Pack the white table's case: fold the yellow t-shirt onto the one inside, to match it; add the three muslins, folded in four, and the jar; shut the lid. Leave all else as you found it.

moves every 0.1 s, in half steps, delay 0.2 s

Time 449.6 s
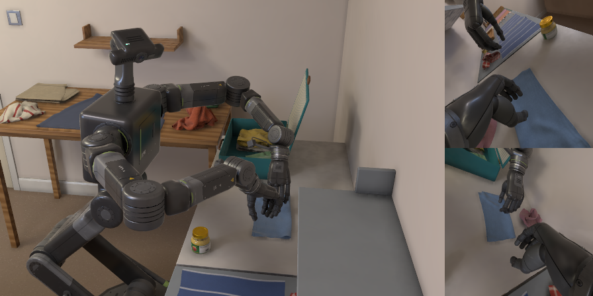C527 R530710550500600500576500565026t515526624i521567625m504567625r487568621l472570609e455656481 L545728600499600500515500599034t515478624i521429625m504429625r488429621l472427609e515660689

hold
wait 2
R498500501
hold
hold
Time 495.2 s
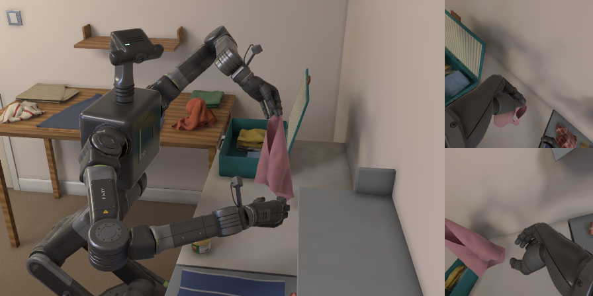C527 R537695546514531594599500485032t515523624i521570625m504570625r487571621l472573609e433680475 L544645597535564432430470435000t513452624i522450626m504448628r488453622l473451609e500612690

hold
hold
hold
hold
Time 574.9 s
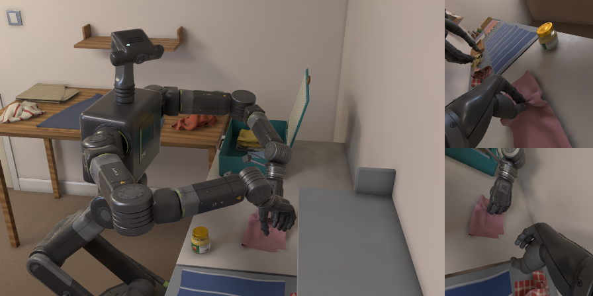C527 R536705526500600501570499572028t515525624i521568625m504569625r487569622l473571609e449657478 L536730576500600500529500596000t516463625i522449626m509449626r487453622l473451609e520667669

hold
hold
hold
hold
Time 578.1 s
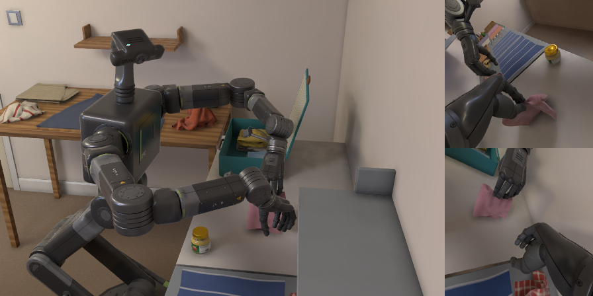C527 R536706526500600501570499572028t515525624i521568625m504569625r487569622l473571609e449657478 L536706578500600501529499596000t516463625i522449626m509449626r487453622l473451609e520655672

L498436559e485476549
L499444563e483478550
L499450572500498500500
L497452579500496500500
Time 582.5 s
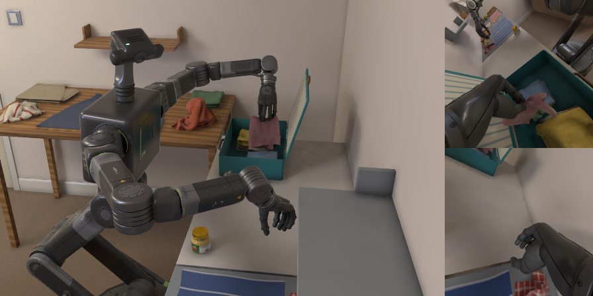C527 R536706527500600501570499572028t515525624i521568625m504569625r487569622l473571609e449657478 L544696708501600507515493599000t516463625i522449626m509449626r487453622l473451609e476656734

hold
hold
hold
hold
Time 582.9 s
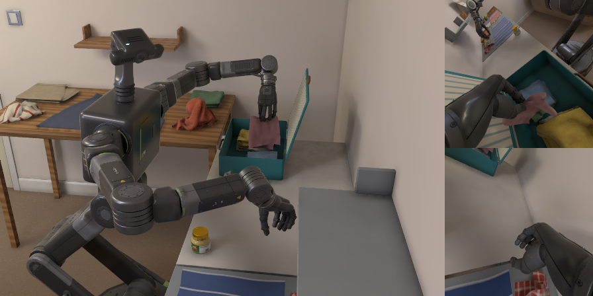C527 R536706527500600501570499572028t515525624i521568625m504569625r487569622l473571609e449657478 L544696708501600507516493599000t516463625i522449626m509449626r487453622l473451609e476656734

hold
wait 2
L497512497506500500500
L496526495514500498500
L496534491518500497500
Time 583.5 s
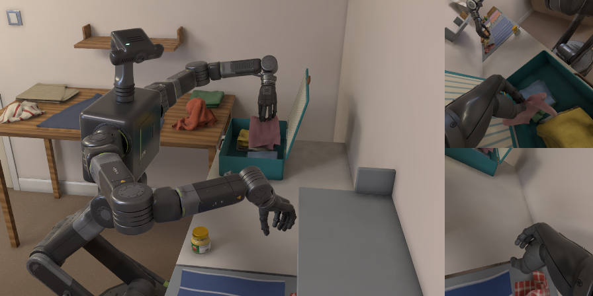C527 R536706527500600501570499572028t515525624i521568625m504569625r487569622l473571609e449657478 L544696708501600507516493599000t516463625i522449626m509449626r487453622l473451609e476656734

L496532489518500497500
L494530485516500498500
L495528483516500498500
L494526481516500496500
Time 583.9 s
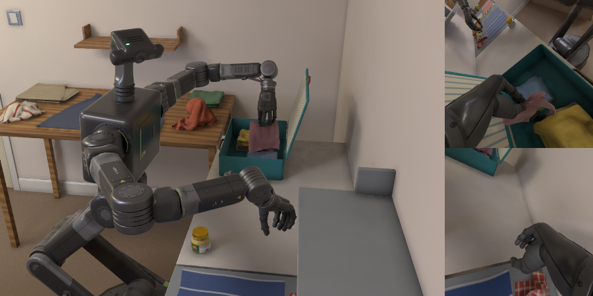C527 R536706527500600501570499572028t515525624i521568625m504569625r487569622l473571609e449657478 L544702707503598517516483597000t516463625i522449626m509449626r487453622l473451609e475656734

L495526476516500496500
L494524474516500496500
L494524474514500498500
L494522474512500497500
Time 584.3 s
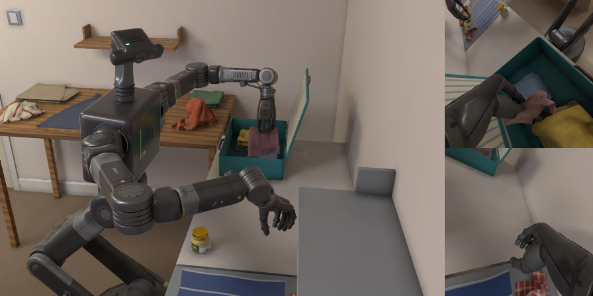C527 R536706527500600501570499572028t515525624i521568625m504569625r487569622l473571609e449657478 L543708704504596528515472595000t516463625i522449626m509449626r487453622l473451609e475657734

L495522476508500499500e507496497
L495522476506500498500
L495522476506500498500
L492524475506500500500
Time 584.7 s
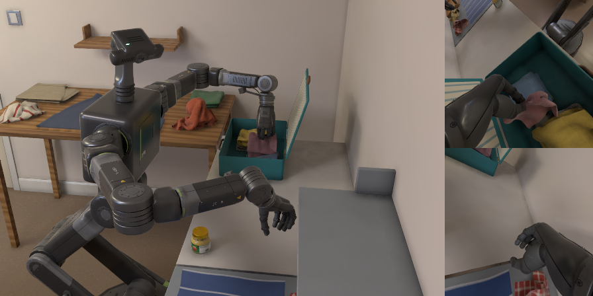C527 R536706527500600501570499572028t515525624i521568625m504569625r487569622l473571609e449657478 L542713699505593536515464592000t516463625i522449626m509449626r487453622l473451609e477657733

L492524475506500500500
L494522474502500499500
L495520476497500499500
L495520476494500500500
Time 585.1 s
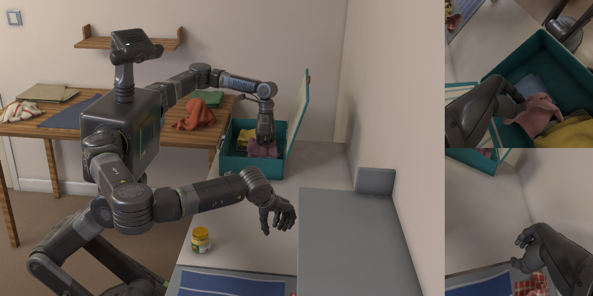C527 R536706527500600501570499572028t515525624i521568625m504569625r487569622l473571609e449657478 L542718695506592540514460590000t516463625i522449626m509449626r487453622l473451609e478657732

L493522477494500500500
L494520474494500500500
L493518477492500501500
L494516479490500502500
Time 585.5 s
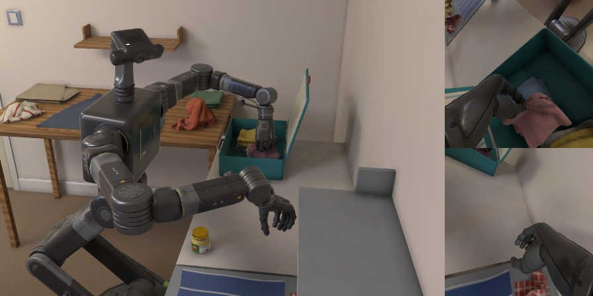C527 R536706527500600501570499572028t515525624i521568625m504569625r487569622l473571609e449657478 L541723690506593537515462592000t516463625i522449626m509449626r487453622l473451609e479658732

L495514483486500502500
L496512484486500502500
L497510486486500502500
L498506490490500502500
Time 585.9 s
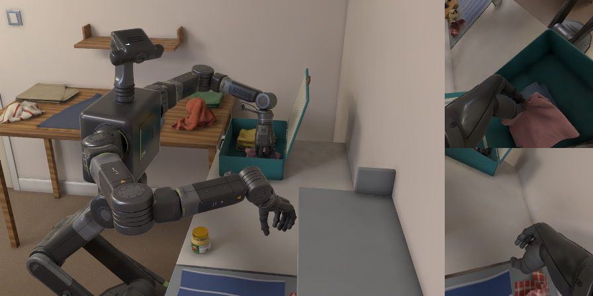C527 R536706527500600501570499572028t515525624i521568625m504569625r487569622l473571609e449657478 L540727686505595531515469594000t516463625i522449626m509449626r487453622l473451609e480660731

hold
hold
hold
hold
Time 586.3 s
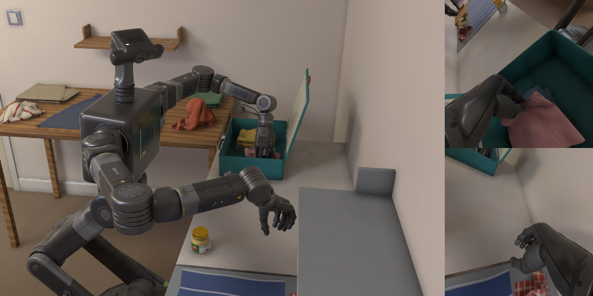C527 R536706527500600501570499572028t515525624i521568625m504569625r487569622l473571609e449657478 L540729684503597524515476596000t516463625i522449626m509449626r487453622l473451609e480660731

hold
L498498501
L496500501
hold
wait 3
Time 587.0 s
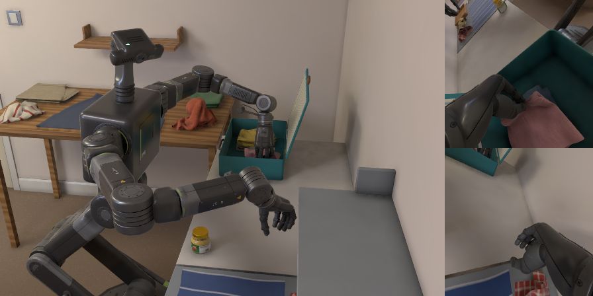C527 R536706527500600501570499572028t515525624i521568625m504569625r487569622l473571609e449657478 L540729684503597524515476596000t516463625i522449626m509449626r487453622l473451609e480660731

L499496496497500499500
L497496493494500500500
L496496491492500501500
L496498491494500500500
hold
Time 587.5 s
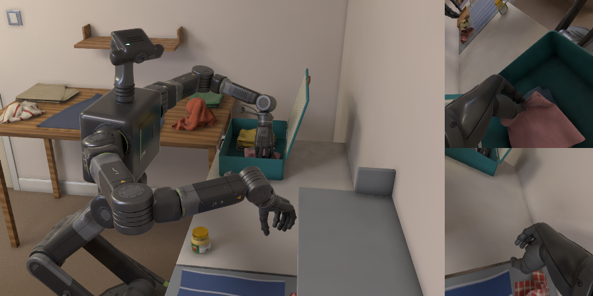C527 R536706527500600501570499572028t515525624i521568625m504569625r487569622l473571609e449657478 L540729683503598522515478596000t516463625i522449626m509449626r487453622l473451609e480661732

hold
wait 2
L497496497496500501500t505457476
L498496494494500500500t503469485i498513495m496507496r499495500l499495501
L498496494492500501500t500492496i500498499m496495499r500489500l498489501
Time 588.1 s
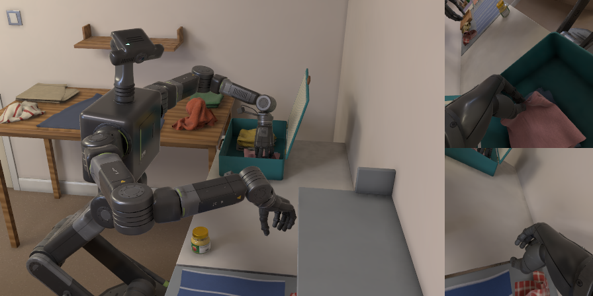C527 R536706527500600501570499572028t515525624i521568625m504569625r487569622l473571609e449657478 L540729682503598519515480597000t516463625i522449626m509449626r487453622l473451609e480661732

L498496494494500500500t499510499i500485500m498486499r500481500l499483500
L498496494494500500500t500513499i500483499m499487499r500486500l501483499
L498496494492500501500t500515500i500484498m499487500r500491500
L496496495492500501500t500506500i500493499m499494500r500495500
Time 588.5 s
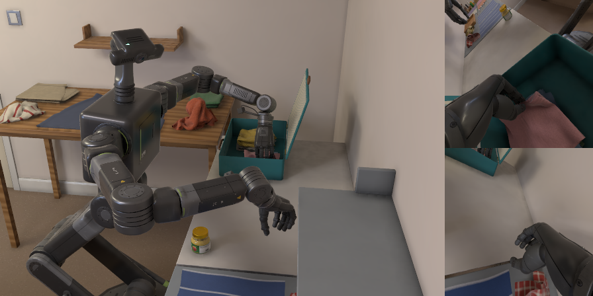C527 R536706527500600501570499572028t515525624i521568625m504569625r487569622l473571609e449657478 L539729681502599515516485598003t515462624i521445627m505443625r487441622l471440610e479661732

L496494495492500501500i500499500
L496496495494500500500
L499496496494500500500
hold
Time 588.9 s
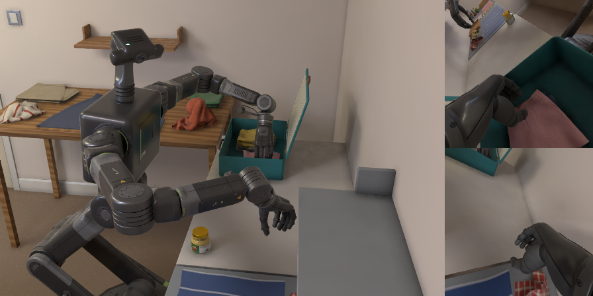C527 R536706527500600501570499572028t515525624i521568625m504569625r487569622l473571609e449657478 L539728680502599510516490598029t515476624i521431625m504431625r487431622l473429609e479661732

hold
hold
L495494493496500501500
L496490489494500502500
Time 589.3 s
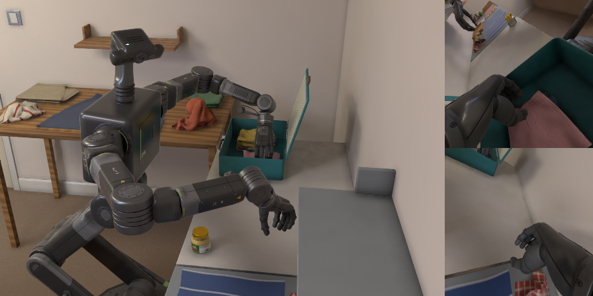C527 R536706527500600501570499572028t515525624i521568625m504569625r487569622l473571609e449657478 L539728679501600507516493598029t515475624i521432625m504431625r487431622l473429609e479661732

L495486487492500501500
L496480489492500501500
L496474489494500500500
L497466488496500500500
